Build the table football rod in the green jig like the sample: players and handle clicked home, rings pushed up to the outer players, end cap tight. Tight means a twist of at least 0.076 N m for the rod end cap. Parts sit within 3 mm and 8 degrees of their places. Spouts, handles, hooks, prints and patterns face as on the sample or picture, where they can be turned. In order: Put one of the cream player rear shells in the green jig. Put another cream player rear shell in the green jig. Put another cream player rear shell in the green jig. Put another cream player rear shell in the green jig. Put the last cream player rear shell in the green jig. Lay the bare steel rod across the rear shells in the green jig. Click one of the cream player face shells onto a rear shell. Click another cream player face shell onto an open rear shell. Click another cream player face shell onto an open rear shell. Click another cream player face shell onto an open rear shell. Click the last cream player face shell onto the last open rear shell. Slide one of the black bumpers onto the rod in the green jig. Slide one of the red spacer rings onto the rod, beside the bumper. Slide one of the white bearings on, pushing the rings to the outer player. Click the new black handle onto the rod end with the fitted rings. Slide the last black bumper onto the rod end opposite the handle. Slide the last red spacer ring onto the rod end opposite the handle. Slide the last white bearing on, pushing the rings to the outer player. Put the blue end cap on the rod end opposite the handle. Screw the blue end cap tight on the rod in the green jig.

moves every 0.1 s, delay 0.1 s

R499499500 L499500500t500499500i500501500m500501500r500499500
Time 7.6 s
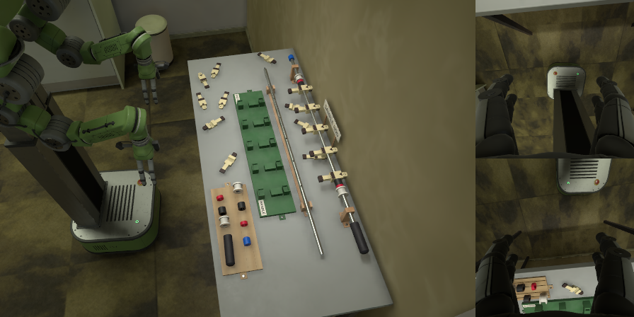C555 R415773429500600500494500600126t518426647i518574647m482574647r482426647e343737438 L404773527500600500506500400126t518574647i518426647m482426647r482574647e331732538

Rt500506500i500494500m500494500r500506500 L499499500t500494500i500506500m500506500r500494500
R499497500t500512500i500489500m500489500r500511500 L499497500t500488500i500512500m500512500r500488500
Rt500511500i500489500m500489500r500511500 L499497500t500489500i500512500m500512500r500488500
Rt500509499i500490499m500490499r500510499 Lt500491500i500511500m500511500r500489500
Rt500506500i500489500m500489500r500511500 Lt500494500i500511500m500511500r500489500
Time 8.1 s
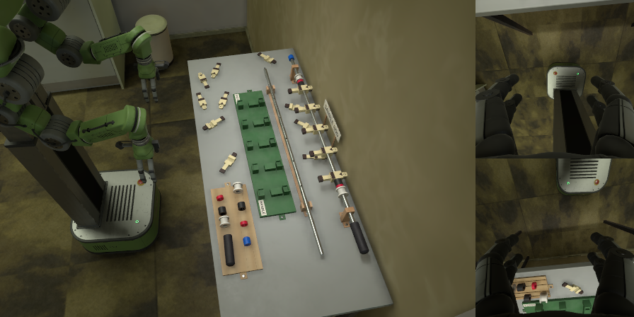C555 R415772429500600500494500600111t518437647i518564647m482564647r482436647e343736438 L404772527500600500506500400111t518563647i518437647m482437647r482563647e331731538

Rt500505500i500489500m500489500r500511500 Lt500495500i500511500m500511500r500489500
Rt500506500i500488500m500488500r500512500 Lt500495500i500511500m500511500r500489500
Rt500507500i500489500m500489500r500511500 Lt500493500i500511500m500511500r500489500
Rt500508500i500489500m500489500r500511500 L499499500t500492500i500511500m500511500r500489500
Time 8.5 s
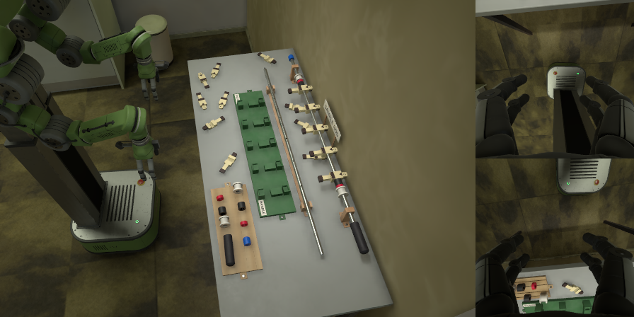C555 R415772429500600500494500600091t518444647i518551647m482551647r482449647e343736438 L404772527500600500506500400090t518556647i518450647m482450647r482550647e331731538

R498499500t500508500i500488500m500488500r500512500 L498499500t500491500i500512500m500512500r500488500
Rt500508500i500488500m500488500r500512500 Lt500491500i500512500m500512500r500488500
Rt500509500i500488500m500488500r500512500 Lt500491500i500511500m500511500r500489500
Rt500509500i500495500m500495500r500505500 Lt500492500i500505500m500505500r500495500
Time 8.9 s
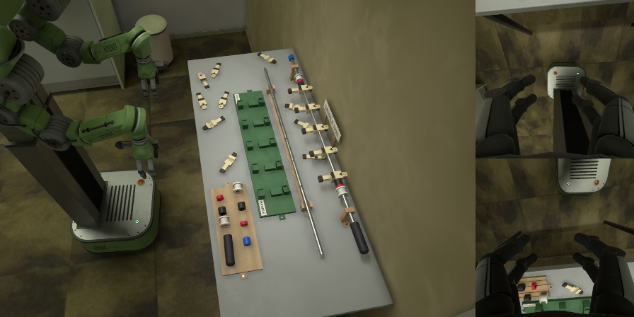C555 R414772429500600500494500600067t518454647i518537647m482537647r482463647e343736438 L404772527500600500506500400067t518545647i518463647m482463647r482537647e331731538

Rt500511500i500495500m500495500r500505500 Lt500490500i500504500m500504500r500496500
Rt500505500 Lt500499499i500503499m500503499r500497499
Rt500510498i500481495m500481495r500519495 Lt500489498i500519495m500519495r500481495 B501500500
Rt500503500i500499500m500499500r500501500 Lt500496500i500501500m500501500r500499500 B508500503
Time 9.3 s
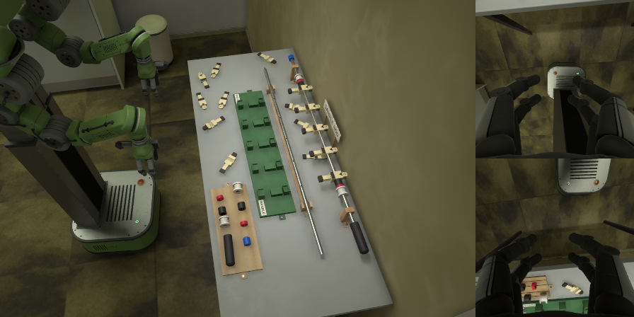C555 R414772429500600500494500600049t518466647i518530647m482530647r482470647e343736438 L404772527500600500506500400050t518535647i518470647m482470647r482530647e331731538

Rt500505499i500495499m500495499r500505499 B519500506
Rt500501501i500508502m500508502r500492502 Lt500499501 B532500510
B542500513
L507502501 B549500515
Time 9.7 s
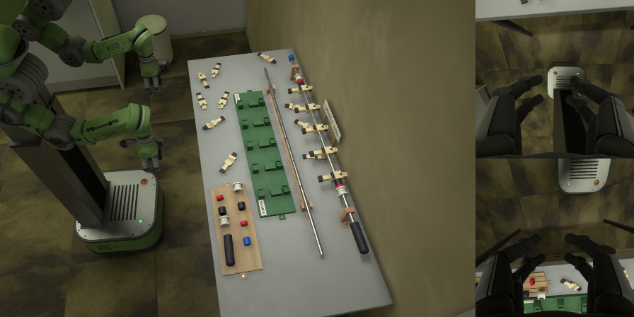C555 R420772431501600500492500600037t518471646i518524646m482524646r482476646e351736439 L408771529501600500508500400043t518531647i518472647m482472647r482528647e337731539

Ri500503500m500503500 B553500516
B554501517
Rr500499500 B551501516
B545500514
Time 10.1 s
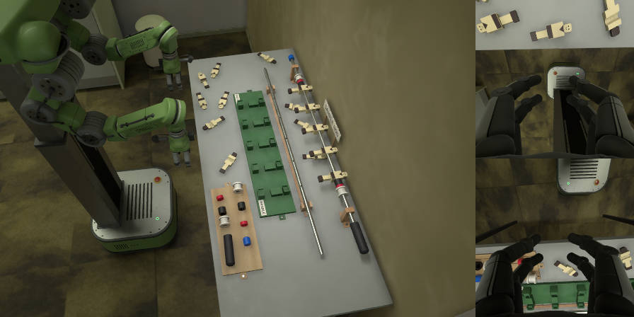C555 R447773438499600500488500599042t518471647i518529647m482529647r482472647e375736443 L431772535500600500512500401043t518529647i518471647m482471647r482529647e356731541

B536500511
B526500508
B514500505
hold
